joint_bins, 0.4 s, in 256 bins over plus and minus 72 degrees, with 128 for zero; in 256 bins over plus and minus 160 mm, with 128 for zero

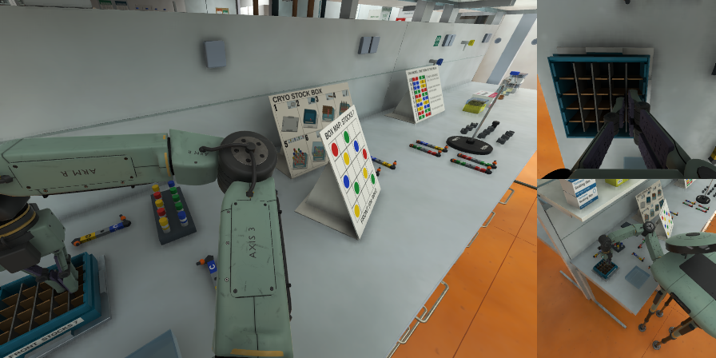R joints 25 111 -75 110 -66 96 74, 581 249 63, 0 0 -100, 26 -97 0, 5. Torso joints 605. Base. Camera 238 -32 452, 76 -30 -57, -36 -93 0

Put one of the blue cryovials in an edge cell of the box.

129 131 131 125 131 131 126 58 128 128 128 128
